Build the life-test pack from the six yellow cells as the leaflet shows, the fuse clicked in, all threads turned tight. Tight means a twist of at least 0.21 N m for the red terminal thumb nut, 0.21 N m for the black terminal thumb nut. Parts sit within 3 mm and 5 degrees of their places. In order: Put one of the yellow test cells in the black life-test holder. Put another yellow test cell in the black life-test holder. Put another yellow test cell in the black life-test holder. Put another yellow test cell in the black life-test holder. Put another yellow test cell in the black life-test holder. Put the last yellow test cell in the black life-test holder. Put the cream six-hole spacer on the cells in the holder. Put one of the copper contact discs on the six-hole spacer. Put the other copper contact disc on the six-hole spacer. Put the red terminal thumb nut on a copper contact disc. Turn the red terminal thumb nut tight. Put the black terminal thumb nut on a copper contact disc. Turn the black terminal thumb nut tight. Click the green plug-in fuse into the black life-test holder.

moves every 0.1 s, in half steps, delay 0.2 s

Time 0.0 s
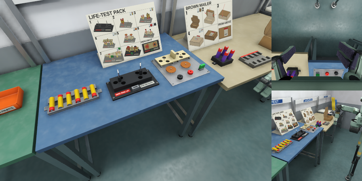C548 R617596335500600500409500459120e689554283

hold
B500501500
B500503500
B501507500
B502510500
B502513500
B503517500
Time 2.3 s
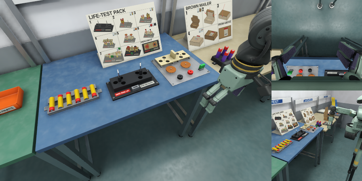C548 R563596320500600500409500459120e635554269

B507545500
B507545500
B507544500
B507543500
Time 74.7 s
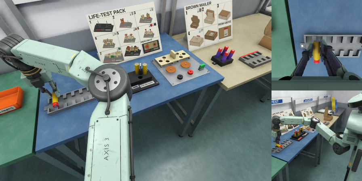C548 R398612352494599513592500540022e480561307

R600462504532498515500e639510465
R601462506532498515500e633526459
R599464507530500516500e627522446
R599464507530500516500e619520434
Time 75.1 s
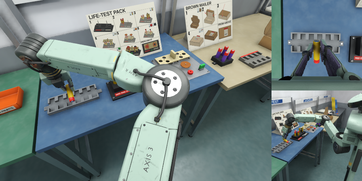C548 R419603353482591537591501542022e511558301

R602468508532498515500
R602476512532498515500
R600484518532498515500
R605490522532498515500
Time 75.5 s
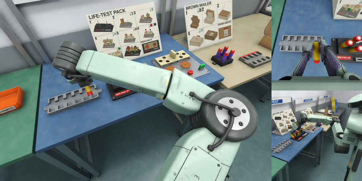C548 R441596354471577557590502543022e538564287

R605494524533498517500
R605498527533500517500
R603500527533500517500
R600500526532498515500
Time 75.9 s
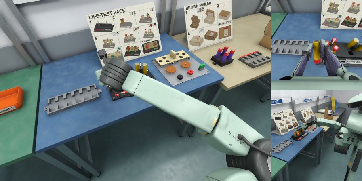C548 R463594359462557573589502545022e557579268

R593504530532498515500e524590421
R585508536533500517500e510588435
R574514546535500516500
R561518550532498515500
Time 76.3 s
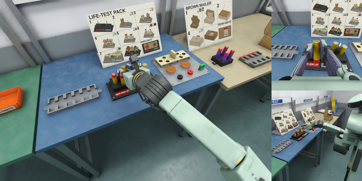C548 R484594365456533584589501546022e566599249

R551524549529500514500
R538528541524500513500
R526530530518500509500
R518526518512500505500
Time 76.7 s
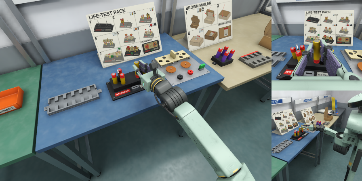C548 R497598375453508588588501547021e564615243

R509514509
R504504503
hold
hold
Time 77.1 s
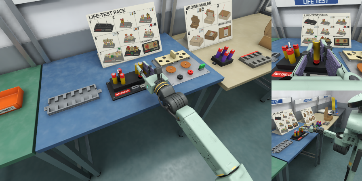C548 R500603379453500588588500547021e564616242

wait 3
R497504499
R496508497503500501500
R496514497
R497520499
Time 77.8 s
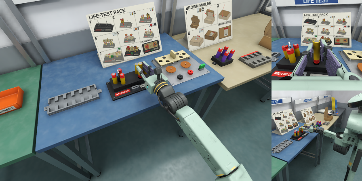C548 R500603379453500588588500547021e564616242

R500524500
R500528500500500500500
R499524498
R499518498
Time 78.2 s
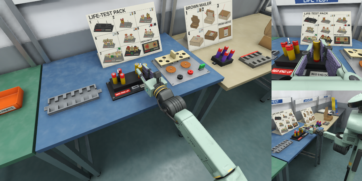C548 R499608379453498588588500547021e563619242

hold
hold
hold
R499500498498500501510
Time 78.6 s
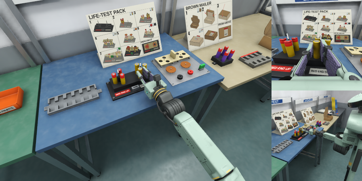C548 R499611379453498588588499547021e563620241

R499500498498500501507
R500500500
hold
hold
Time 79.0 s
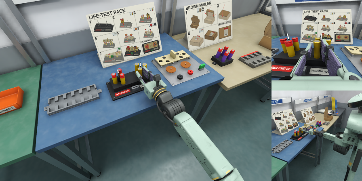C548 R499611378453498588588500547029e563621241

hold
R505494491499500498500
R511488481496500497500e515470481
R511482477491500495500e515468481
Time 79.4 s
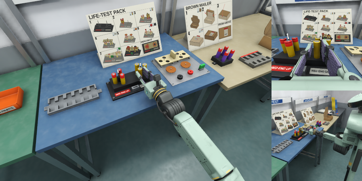C548 R499611379453498588588500547029e563620241

R506482481485500492500
R499482489477500489500
R497480495471502486500
R495480498468502485500
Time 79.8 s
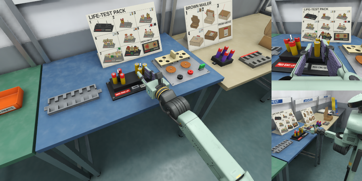C548 R501607374453508588588500547029e565615238

R494482501465502484500
R493484504465502484500e502396537
R492484502464500482500
R494484501464500482500
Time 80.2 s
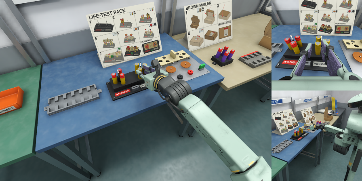C548 R500603374457535583589501545029e568600243

R492482502465502484500
R490480503465502484500
R489484501464502482500
R486486503464502482500
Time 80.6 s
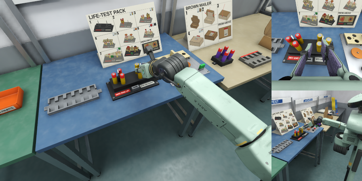C548 R498600374464560571590502544029e565579251

R479486506467502483500
R471486510465502484500
R467488510465502484500
R463488511466502481500
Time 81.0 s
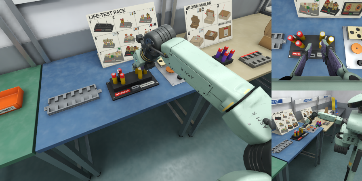C548 R495597375473581553590502543029e557564264

R460488513466502481500e420482582
R459490511464502482500e412492584
R461492512465502484500
R465488511467502483500
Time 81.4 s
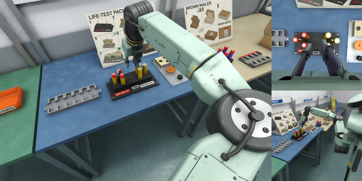C548 R487594378485594530591502541029e541556280

R466488508470502484500
R470492508476500487500
R479494506481500489500
R488498504
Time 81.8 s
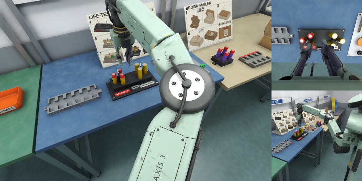C548 R479592380496600506592501540029e520554295

hold
hold
R501500502
hold
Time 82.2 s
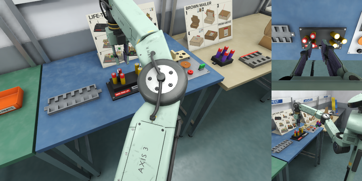C548 R477591380500600500592500540029e510554299

hold
B500498500
B501494500
B502488500
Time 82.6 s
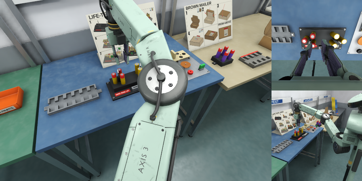C548 R477591381500600500592500540029e510554299

B504483500
B504479499
B505476499
B505472500
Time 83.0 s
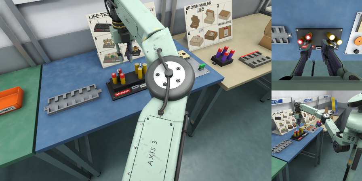C548 R482591384500600501592500540029e514554302

B506468500
B507465499
B507463499
B508460499
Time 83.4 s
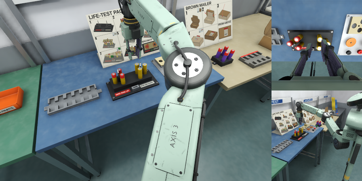C548 R493591391500600501592500540029e524554309

B508458499
B508457499
B508457500
B508457500
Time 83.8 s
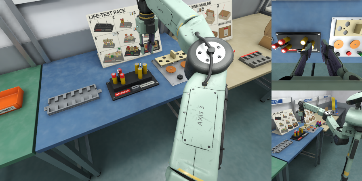C548 R508592402500600500592500539029e539554319

R500500500 B508457499
B508458499
B508459499
B508461499
